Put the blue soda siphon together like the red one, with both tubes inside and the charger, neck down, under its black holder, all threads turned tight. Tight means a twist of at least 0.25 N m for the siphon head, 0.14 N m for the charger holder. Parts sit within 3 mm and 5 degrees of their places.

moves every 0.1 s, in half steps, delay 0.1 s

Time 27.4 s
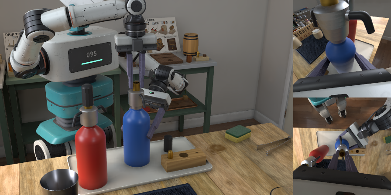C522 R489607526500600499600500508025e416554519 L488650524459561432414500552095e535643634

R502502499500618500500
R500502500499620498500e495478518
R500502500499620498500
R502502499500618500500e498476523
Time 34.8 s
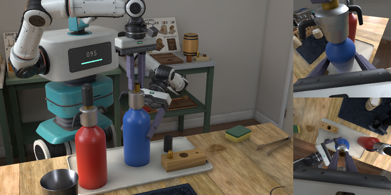C522 R489608526500600501409500459025e414544528 L488650524459561432414499551095e535643634

R501500497500620500500e500488518
R499500498500618500500e499494507
R499500498500618500500e498496505
R500500500500618500500e499498503
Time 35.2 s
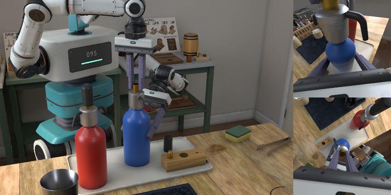C522 R489608526500600501411500546025e414541532 L488650524459561432414499551095e534643634

R500500500500618500500
R500500500500612500511
R500500500500574500500
R500500500500522500500
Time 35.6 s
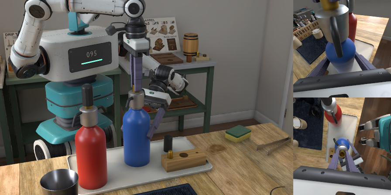C522 R489608526500600500474500597025e414539535 L488650524459561432414500551095e535643634

R499500498500458500500
R499500498500408500500
R500500500500386500500
R500500500500382500500
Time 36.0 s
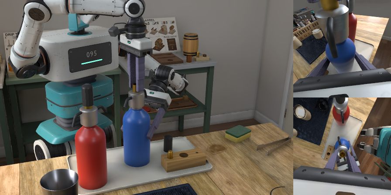C522 R489608526500600501438500579036e414541533 L488650524459561432414500552095e534643634

R500500500500380500500
R500500500500380500500
R500500500500382500500e501518479
R500500500500382500500
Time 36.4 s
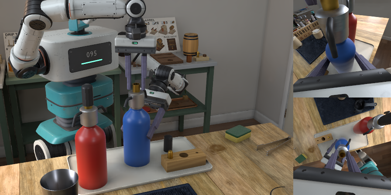C522 R489608526500600501400500500036e414546526 L488650524459561432414500552095e535643634

R500500500500382500500
R500500500499382498500
R500500500499382498500
R498500501500382500500
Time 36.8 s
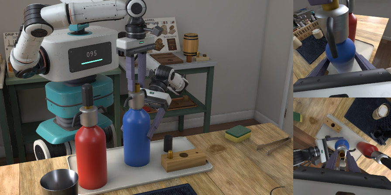C522 R489608526500600500437500422036e415550521 L488650524459561432414500552095e534643634

R500500500500382500500e505518488
R500500500500382500500
R501500502500382500500
R500502500498380501500
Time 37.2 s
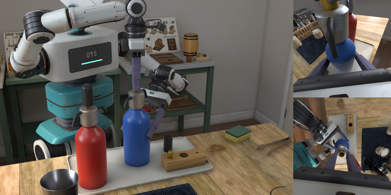C522 R489608526500600500521500402036e416555518 L488650524459561432414500552095e535643634

R500500500500380500500
R500500500500382500500e505514491
R500500500500382500500
R500500500500382500500
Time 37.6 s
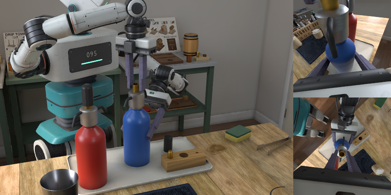C522 R489608526500600500590500456036e417559515 L488650524459561432414500552095e535643634

R500500500500382500500
R500500500498382501500e503500501
R501502502498382501500
R501500502500380500500e502502499
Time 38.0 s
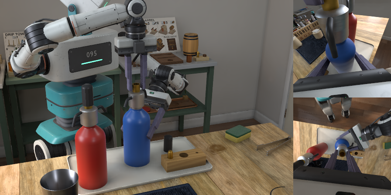C522 R489608526500600499591500542036e418562514 L488650524459561432414500552095e535643634

R500500500500380500500e498496501
R500498500500390500486
R498500501500428500500
R500502500500468500500
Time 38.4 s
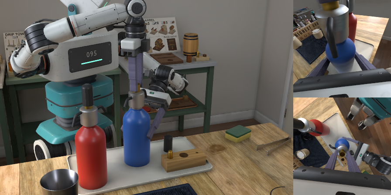C522 R489608526501600500530499595036e418563514 L488650524459561432414500552095e534643634

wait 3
R500500500500500500495
hold
hold
R499500498500550500500e496486506
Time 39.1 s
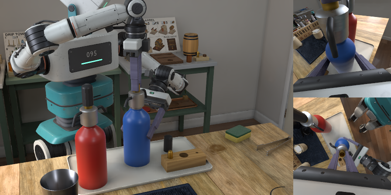C522 R489608526501600500522500597025e418563513 L488650524459561432414500551095e534643634

R499500498500600500500
R500500500500618500500
R500500500500618500500
R500500500500618500500e495478512
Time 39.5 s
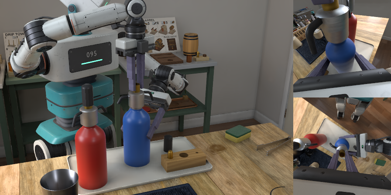C522 R489608526501600500580500560025e417561515 L488650524459561432414500552095e535643634

R500500500500618500500
R500500500500618500500
R500500500500620500500e495478513
R500500500500620500500
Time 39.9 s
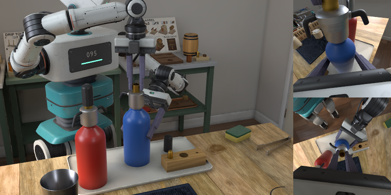C522 R489608526500600500597500475025e416556517 L488650524459561432414499552095e534643634

R500500500500618500500
R502500499500618500500e496476520
R502500499500618500500
R500500500500618500500
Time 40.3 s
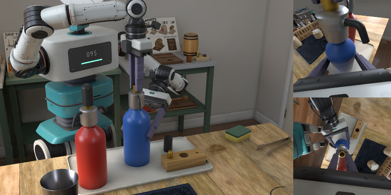C522 R489609526499600500541500409025e415551520 L488650524459561432414499552095e534643634

R500500500499620498500
R500500500498620501500e497476526
R500500500498618501500
R502500499498618501500
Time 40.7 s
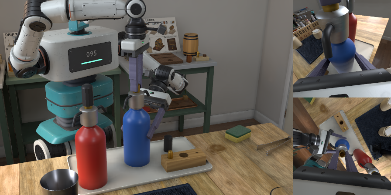C522 R489609526499600500454500411025e414547525 L488650524459561432414499551095e534643634

R501500497500618500500e500476531
R500500500500618500500
R500500500498618501500e500488518
R500500500498618501500e501496506
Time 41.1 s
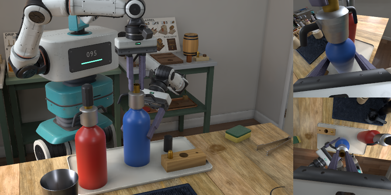C522 R489609526500600501402500480025e414542531 L488650524459561432414500552095e534643634

R499500498500620500500e501496506
R500500500500620500500e500498504
R500500500498618501500
R500500500500618500500
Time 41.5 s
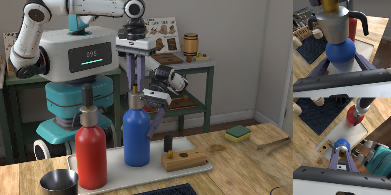C522 R489609526500600501424500565025e414541532 L488650524459561432414499552095e535643634

R500500500500612500540
R500500500500572500540
R502500499500522500540
R500500500500462500540
